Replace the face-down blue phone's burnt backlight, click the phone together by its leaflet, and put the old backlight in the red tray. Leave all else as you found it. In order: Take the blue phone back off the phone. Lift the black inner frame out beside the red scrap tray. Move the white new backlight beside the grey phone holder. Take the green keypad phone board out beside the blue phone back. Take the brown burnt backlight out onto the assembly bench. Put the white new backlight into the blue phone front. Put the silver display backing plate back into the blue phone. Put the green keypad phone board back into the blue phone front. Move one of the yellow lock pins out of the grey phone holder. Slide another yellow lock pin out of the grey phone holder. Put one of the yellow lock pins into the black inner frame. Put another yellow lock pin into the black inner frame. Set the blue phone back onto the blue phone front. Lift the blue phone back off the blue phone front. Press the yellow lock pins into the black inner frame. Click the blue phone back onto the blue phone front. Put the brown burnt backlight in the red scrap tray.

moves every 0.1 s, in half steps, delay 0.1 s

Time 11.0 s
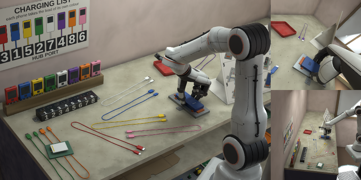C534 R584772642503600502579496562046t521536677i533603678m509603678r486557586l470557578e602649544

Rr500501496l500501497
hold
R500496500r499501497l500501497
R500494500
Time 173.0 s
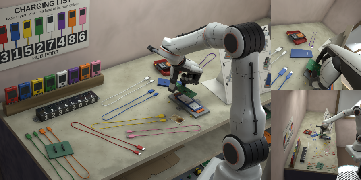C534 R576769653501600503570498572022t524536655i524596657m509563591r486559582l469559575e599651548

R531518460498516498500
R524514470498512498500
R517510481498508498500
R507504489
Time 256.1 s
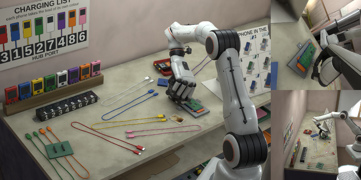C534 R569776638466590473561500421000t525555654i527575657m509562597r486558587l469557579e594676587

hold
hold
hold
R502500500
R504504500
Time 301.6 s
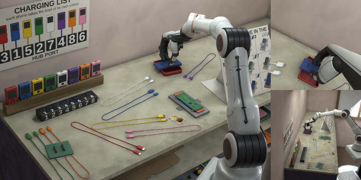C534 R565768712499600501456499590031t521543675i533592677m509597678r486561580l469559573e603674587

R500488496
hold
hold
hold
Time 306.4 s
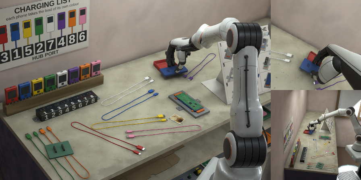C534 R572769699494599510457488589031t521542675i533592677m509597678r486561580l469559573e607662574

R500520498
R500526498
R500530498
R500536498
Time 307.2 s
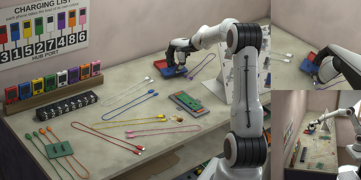C534 R572770700494599512457487589031t521541675i533591677m509596677r486561580l469559573e607663575

hold
hold
R500556498
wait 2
R500546498
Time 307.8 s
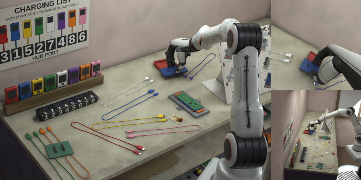C534 R572770700494599512457487589031t521541675i533591677m509596677r486561580l469559573e607663575

R500536496
R500524496
R500512496
R500504496
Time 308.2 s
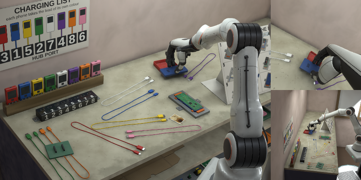C534 R572770699494599510457488589031t521542675i533592677m509597677r486561580l469559573e607663574

R500496498
R498494498496500498500
R496494500492498495500
R496494504489498493500i500496499l501501499
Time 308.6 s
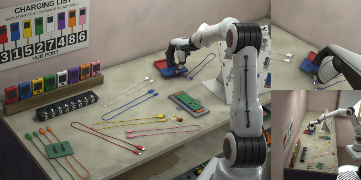C534 R572769699495600508456491589031t521543675i533593677m509597677r486561580l469559573e607663574

R496496504490500495500
R495496510494502496500
R491498515
R489498519
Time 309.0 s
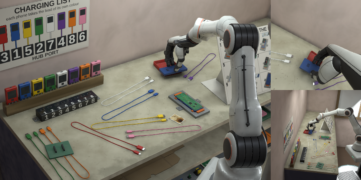C534 R571769701499600501456498590031t521543675i533593677m509597677r486561580l469560572e606665578

R491496517
R495496508
R498494502
R500492500
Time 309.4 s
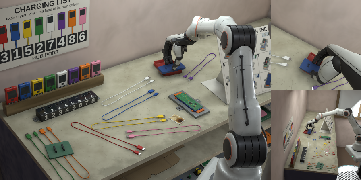C534 R569768704499600501456499590031t521543675i533593677m509597677r486561580l469560572e605668581

R502490498
R502490498
R500490496
hold
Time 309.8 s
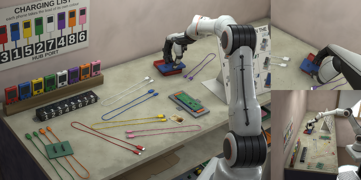C534 R569767705499600501456498590031t521543675i533593677m509597677r486561580l469560572e605667580

hold
R502498498
hold
hold
hold
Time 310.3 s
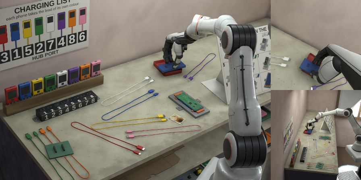C534 R569767705499600502456498590031t521543675i533593677m509597677r486561580l469560572e605667580

R503492486500504500500
R506488473500510500500
R509488461500520500500
R512494451500530500500
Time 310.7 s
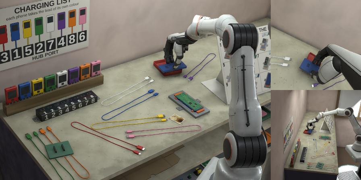C534 R570765701499600502461498592031t521543675i533593677m509597677r486561580l469560572e605665577

R514498445500534500500
R514498443500534498500
R514500443498532498500
R512498443498532498500
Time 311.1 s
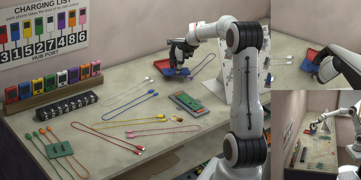C534 R573765690498600503486497599031t521543675i533593677m509597677r486561580l469560572e605658566

R514500443498534496500
R514498441498534496500
R516500439498536498500
R517500437498538498500
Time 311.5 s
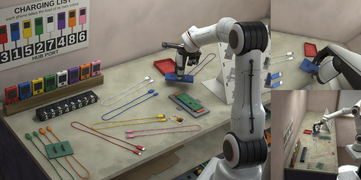C534 R576765677499600503512498599031t521543675i533593677m509597677r486561580l469560572e604653556

R517500437498538496500
R518498439498536496500
R515500437496538498500
R515500437496538498500
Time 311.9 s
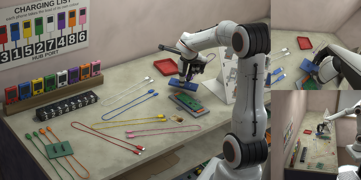C534 R580765664499600503540497592031t521543675i533593677m509597677r486561580l469560572e605650547

R517502437496538498500
R517502437496536498500
R515502437496536498500
R516500441498536498500
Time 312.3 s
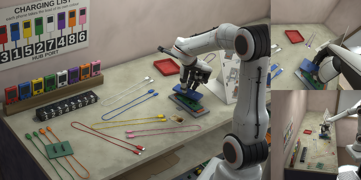C534 R584765650500600502564498577031t521543675i533593677m509597677r486561580l469560572e605648541

R514502447498532498500
R511500459496526498500
R506502473496516498500
R503502488
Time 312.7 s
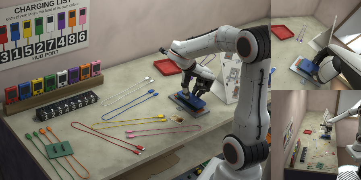C534 R586765640501600503579498561031t521543675i533593677m509597677r486561580l469560572e606647537

R502500496
hold
hold
hold
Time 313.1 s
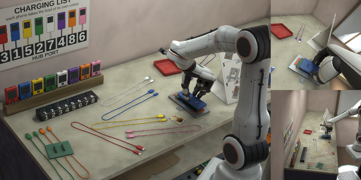C534 R587765639501600502580498560031t521543675i533593677m509597677r486561580l469560572e606647537

hold
hold
R500500500
hold
R500500500
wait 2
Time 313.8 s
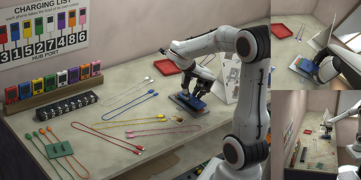C534 R587766639501600501580498560031t521543675i533593677m509597677r486561580l469560572e606647538

R497502508500504500500
R493504517500506500500
R493506517
R497506510500502502500
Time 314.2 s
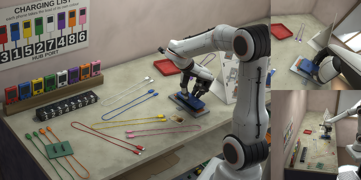C534 R586767642501600501581498558031t521543675i533593677m509597677r486561580l469560572e604648540

R498504504500502502500
hold
hold
hold
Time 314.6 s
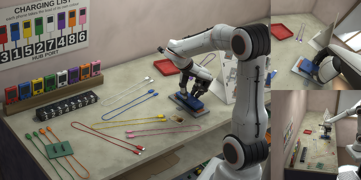C534 R585767643500600501582499557031t521543675i533592677m509597677r486561580l469560572e603649542

hold
hold
hold
R500500498
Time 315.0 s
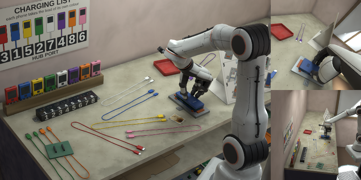C534 R585767643500600501582499558031t521543675i533592677m509597677r486561580l469560572e603649542

R500502498500498498500
hold
R500504498
hold
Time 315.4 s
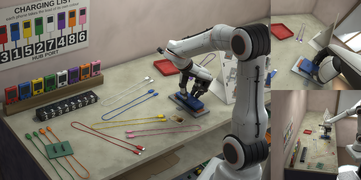C534 R585768643501600501581498558031t521543675i533592677m509597677r486561580l469560572e603649542

R500506498
hold
R502508498
hold
hold
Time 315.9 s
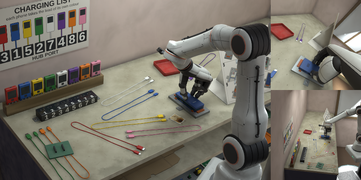C534 R585768643501600501581498558031t521542675i533592677m509597677r486561580l469560572e603649542

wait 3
R500504498
R500500498
R500498498
R500496500
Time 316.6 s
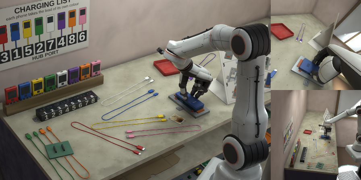C534 R585768643501600501581498558031t521543675i533592677m509597677r486561580l469560572e603649542

hold
hold
R500500500
R500502500
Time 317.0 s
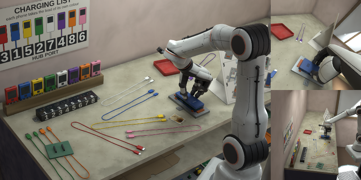C534 R585768643501600501581498558031t521543675i533592677m509597677r486561580l469560572e603649542

R500504498
R500504498
hold
R500506500
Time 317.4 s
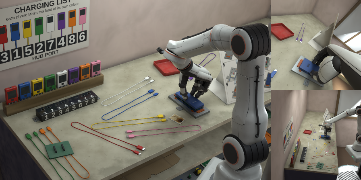C534 R585768643501600501581498558031t521543675i533592677m509597677r486561580l469560572e603649542

hold
hold
hold
hold
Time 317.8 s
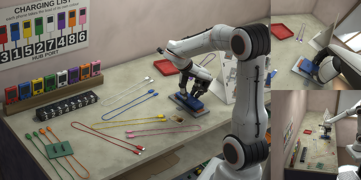C534 R585768643501600501581498558031t521542675i533592677m508597677r486561580l469560572e603649543

hold
hold
R500504498
R500502498
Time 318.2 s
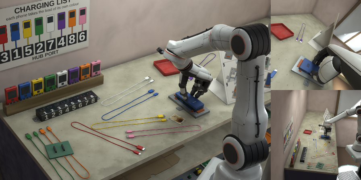C534 R585768643501600501581498558031t521542675i533592677m508597677r486561580l469560572e603649543

hold
R498502500
R498502498
hold
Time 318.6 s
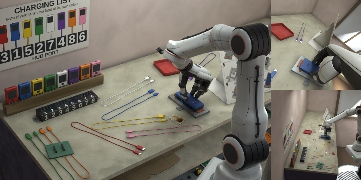C534 R585768643501600501581498558031t521543675i533592677m508597677r486561580l469560572e603649543

R500502496
hold
R502502498
hold
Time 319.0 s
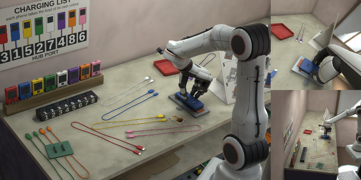C534 R585768643501600501581498558031t522543675i533592677m509597677r486561580l469560572e603649542

R502502500
R502502502
R500502502
hold
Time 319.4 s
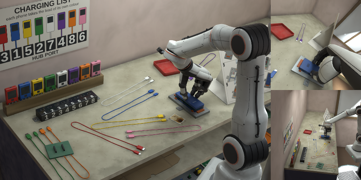C534 R585768643501600501581498558031t521542675i533592677m508597677r486561580l469560572e603649543

R498502500
R498502498
hold
R500504498
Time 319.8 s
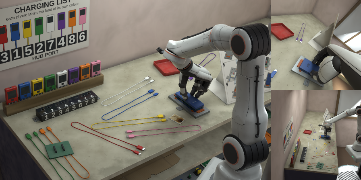C534 R585768643501600501581498558031t521543675i533592677m508597677r486561580l469560572e603649543

hold
R500506498
hold
hold
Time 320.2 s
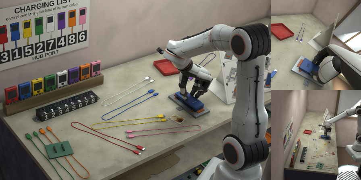C534 R585768643501600501581498558031t521543675i533592677m508597677r486561580l469560572e603649543

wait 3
R500508498
R500512498
R500518498
R500522498
R500526498
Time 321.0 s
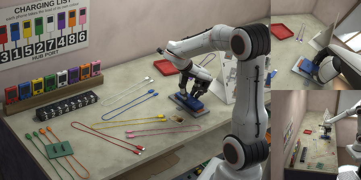C534 R585768643501600502581498558031t521542675i533592677m508597677r486561580l469560572e603649543

R500530498
Rt502510498m500494499
Rt501505499i500501500m500497499r500500501l501499501
Rt501501500i500502500m501499500r500499503l501499503
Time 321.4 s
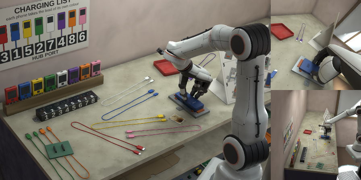C534 R585769643501600502582498558031t521542675i533592677m508596677r486561580l469560572e602649543

Rr500498504l501498504
hold
Rt502503500m500497500r500499502l501499502
hold
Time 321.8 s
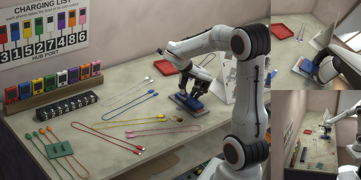C534 R585769643501600502581498558031t520542675i533592676m509597677r486559584l469557576e602649543

Rt502505500i500500501
hold
Rt502507499i500499500m500495499r499501499l500501499
R502532496
R502536496t502509498i500498500r500501498l500501498
R502540496
